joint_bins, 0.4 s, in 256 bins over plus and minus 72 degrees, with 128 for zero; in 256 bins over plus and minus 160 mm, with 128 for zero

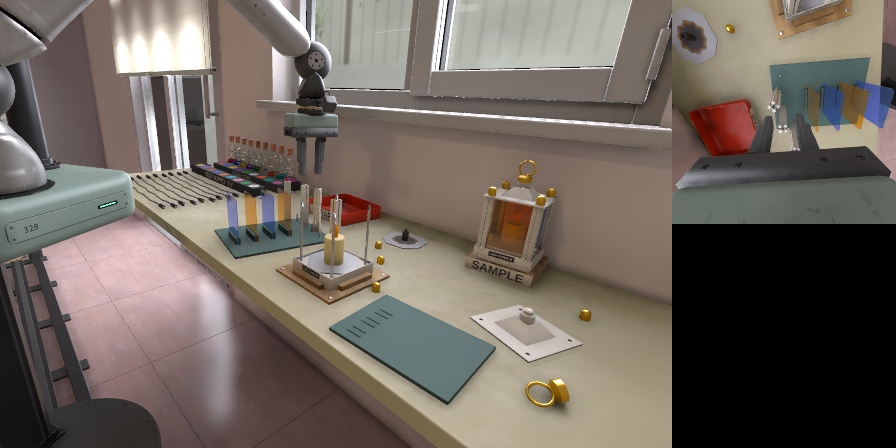R joints -57 39 -21 94 17 50 73, 452 372 896, 0 0 -100, -68 -73 0, 30. Torso joints 498. Base. Camera 715 -400 1052, -23 91 -33, 96 26 5

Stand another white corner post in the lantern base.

123 132 129 128 129 125 136 70 128 128 128 128
